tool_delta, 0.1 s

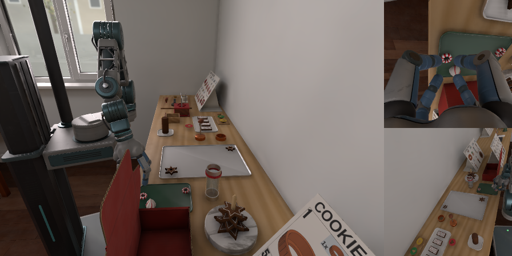R -183 472 567, 27 94 -22, 80 -35 -50, 37, tips 0 -28 158, 28 0 158, 0 28 157, -27 0 157. Base. Camera 540, 1 42 91, 100 -2 0

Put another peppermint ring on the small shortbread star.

R497504513518502500501t500500499i500500500m500500500r500500500 B500500500
